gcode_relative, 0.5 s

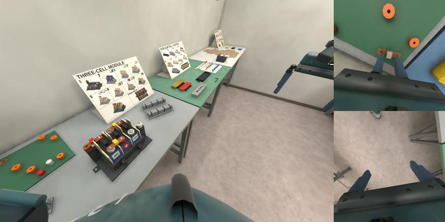R 451 -387 297, -1 -1 -100, 71 70 -1, 110. L 236 750 45, 0 0 -100, -98 18 0, 27. Base. Camera 113 8 497, 75 8 -66, 10 -99 0

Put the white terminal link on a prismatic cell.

T2 G91 G1 X-0.1 Y0.0 Z-17.3 A0.1 B0.0 C-0.5 S0.0
